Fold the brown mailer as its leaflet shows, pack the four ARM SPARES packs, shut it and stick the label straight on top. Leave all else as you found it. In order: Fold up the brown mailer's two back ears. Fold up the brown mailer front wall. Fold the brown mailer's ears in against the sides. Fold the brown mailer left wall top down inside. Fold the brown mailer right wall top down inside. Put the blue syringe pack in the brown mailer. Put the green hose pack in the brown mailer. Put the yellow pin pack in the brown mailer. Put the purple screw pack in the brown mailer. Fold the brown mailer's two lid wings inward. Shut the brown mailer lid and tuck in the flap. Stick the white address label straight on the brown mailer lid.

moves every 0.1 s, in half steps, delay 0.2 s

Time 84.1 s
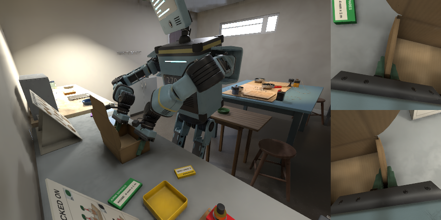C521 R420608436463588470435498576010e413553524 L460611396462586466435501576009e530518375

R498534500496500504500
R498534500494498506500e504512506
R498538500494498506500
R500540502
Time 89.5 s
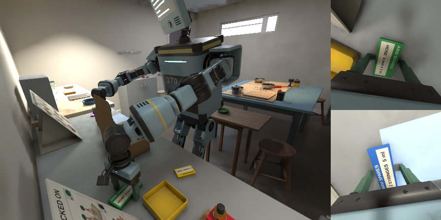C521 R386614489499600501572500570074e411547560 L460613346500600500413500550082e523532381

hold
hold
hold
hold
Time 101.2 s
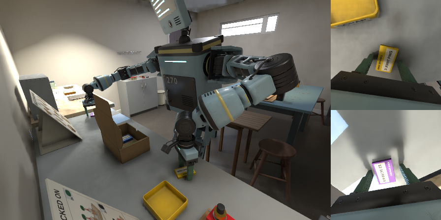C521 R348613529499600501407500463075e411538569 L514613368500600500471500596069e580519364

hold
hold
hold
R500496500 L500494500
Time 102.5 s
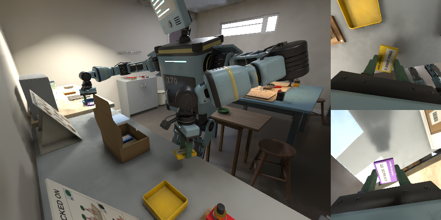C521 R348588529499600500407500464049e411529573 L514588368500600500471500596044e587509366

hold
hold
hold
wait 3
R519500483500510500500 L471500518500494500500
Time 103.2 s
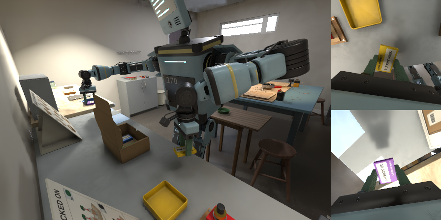C521 R348587529500600501407500463049e411529573 L514588368500600500471500596044e587509366

R539500463500520500500 L439500539500488500500
R545500453500526500500 L410498555500482500500
R547500450498528500500e500496498 L391498566500476500500e380486499
R548500448498526500500e498496496 L381500573500474500500e368488510
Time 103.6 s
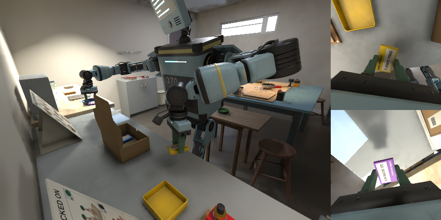C521 R355587522499600501403500476049e412530574 L502588375501600500463500593044e574508364

R549500450500526500500 L381500573500474502500e369494522
R550502450500528498500 L381500573500474502500e374502531
R550498448498528500500 L381498571500474502500e377506541
R549500450498526500500 L389504568500478500500e385512549
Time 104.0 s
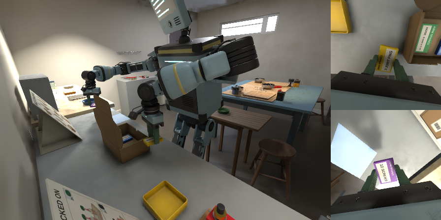C521 R365587511499600501400499496049e411529572 L476588392501600500445500583044e545506369

R549500450500526500500 L394512562500482500500e396518554
R549498450500526500500 L413528548e417528550
R549500450500526498500 L438552533500498502500e439540541
R550498448498528500500 L467570514
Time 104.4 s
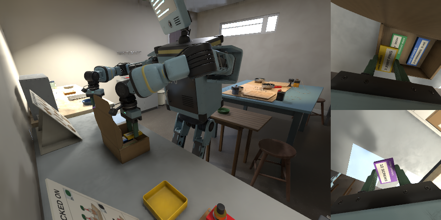C521 R376587500499600501401499517049e410531568 L453591406501600500435501576044e522510381

R550498448498528500500 L490580501
R550500448500526500500 L502568496
R549500450500526500500 L502546496498500500504
R549500450498528500500 L502526498
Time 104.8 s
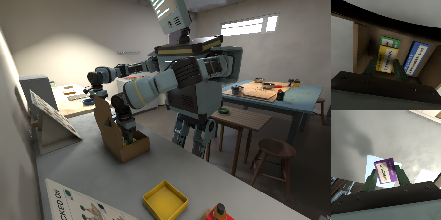C521 R387587488499600501407499537049e408534562 L449606408500600500434500575044e516520385

R549500450498528500500 L502512500500500500510
R550498450500526498500 L502504500500500502507
R548498448500526498500e494506452 L500500498500500500506
R548500448500526500500 L500494498
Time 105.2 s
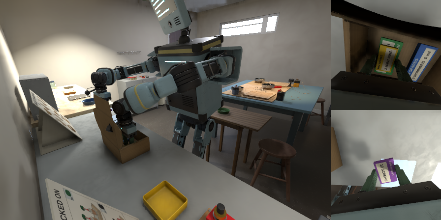C521 R397587477500600501417499555049e407537553 L449610408500600500434500575054e516523385

R546500448500526500500 L500484500
R546500446498526500500 L502454502
R546500444498524500500 L506424500
R557502428500516500500 L530408496
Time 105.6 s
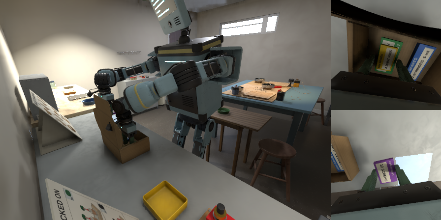C521 R408587465500600501429499571049e406539541 L449605408501600500434500575060e517520385

R568504409e515510403 L560410492502500500495e559432462
R574504392498500502500e524506388 L575420462e581438454
R574506388e534506383 L581434434500500500493e593454453
R564518393e542510389 L582444418e601468455
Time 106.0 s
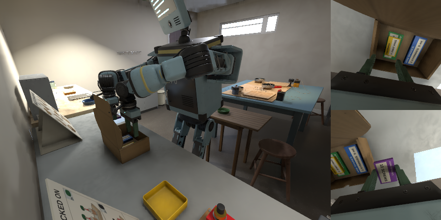C521 R421588446500600501435499576049e409541521 L460586404500600500434500575055e529506377

R547528404e545510406 L582446410500500500494e604474462
R526554440e536520447 L579448408e602480472
R508580475e523534482 L576452412502500498497e595486479
R500576496 L563460427e575494486
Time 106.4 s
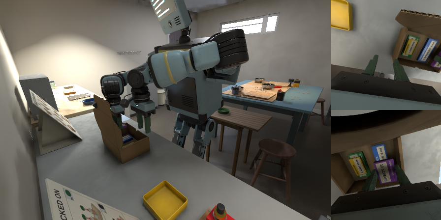C521 R432595426500600501435499576049e418544501 L478573384499600500434500575043e552500368

R498560502 L550468442e558494494
R498534500 L528480468
R500520502500500500510
R500514502502500500504
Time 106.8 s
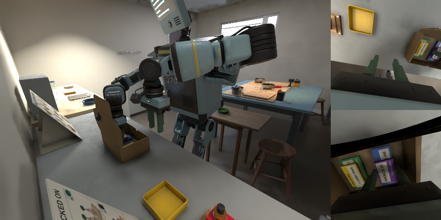C521 R432608425499600500435499576049e421550501 L488566372500600501434499575040e565498367

R498508502500500500512
R498498500
hold
hold
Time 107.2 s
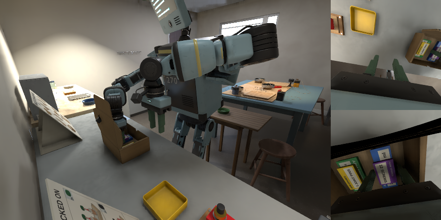C521 R432610425500600501435499576065e421551501 L488567372500600500434500575040e565499366

R500494500
R500466500
R500434504
R502412526
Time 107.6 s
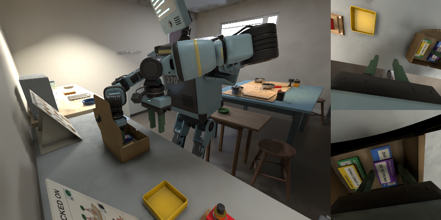C521 R432607426500600501435499576065e420549501 L488567372501600500434500575040e564499366

R500408554502500500494
R475418576
R446430588502500500491e452464584
R428440591
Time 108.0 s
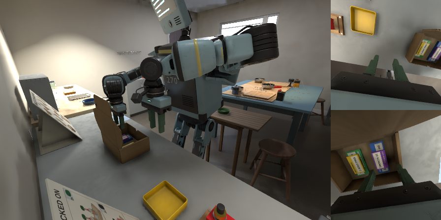C521 R430587436499600501434499576059e413542510 L488567372500600500434500575040e565499366

R419446592502500498493
R414446590
R418448588502500500495
R431456573
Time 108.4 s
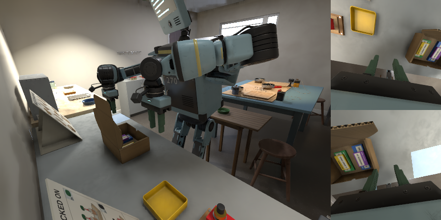C521 R414574456500600501434499575045e406535531 L488566372500600500434500575040e565499366

R446466556e494468557
R468482532e496472534
hold
hold
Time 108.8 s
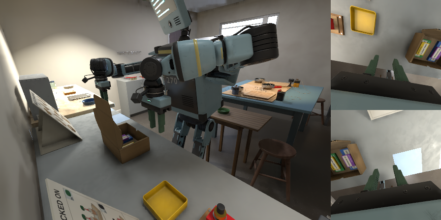C521 R402567469499600500434499575040e404529543 L488566372500600500434500575040e565499366

hold
R500496494492486501500 L496496500504486500500
R499494488484468499500 L492494501512468499500
R499494484480452499500 L490492503518452499500
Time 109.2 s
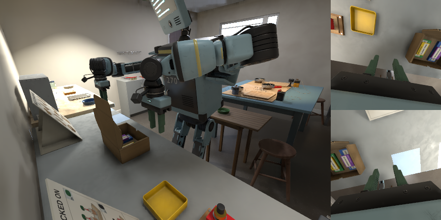C521 R402567468499600498431501572040e404529544 L488566372501600502431499572040e564499366

R501492480474440500500 L486492503522442498500
R500488478472436500500 L484490501524438496500e494502500
R501488480472436500500 L484490503524436496497e496500500
R501490480470436500500 L482490501524436498497e502506498
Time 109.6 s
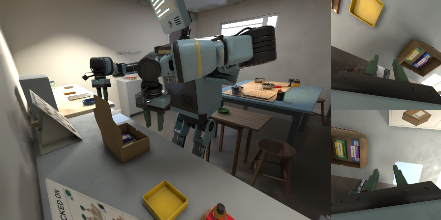C521 R402565464504598480408511537040e405530549 L485565372499598517408492537040e563500366

R500494478472436500500 L480494499524436498500e502508498
R495496462472434500500 L462494497524436496500
R488498445470434500500 L439496492524436496500
R479508429472436500500 L419506486524436498500
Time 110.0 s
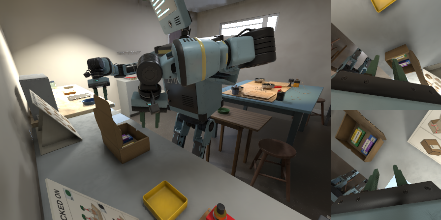C521 R401563458517592464402513485040e406532551 L479562373489594532401492487037e562501366

R474512422474438500500 L408508483522440498500
R479512431476448500500 L419508484518450499500
R484510447480460501500 L437506489514462499500
R492504473490478503500 L468502494506478500500
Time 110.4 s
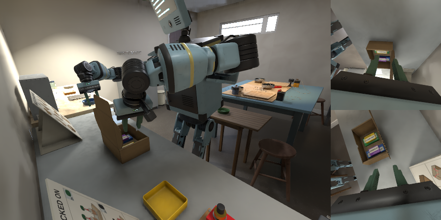C521 R396565443536583458419506442040e406537535 L461564370475589539417500445037e550505368

R497500492 L490500499
hold
R500500502500500500500
hold
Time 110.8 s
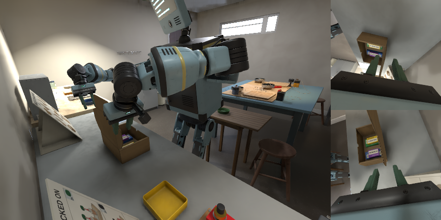C521 R395566439540581458425502434040e406537530 L457564369471588539422502437037e547506369

hold
hold
R500500500
R504512494 L496514506
R515530481 L487538515500498500500e490508501
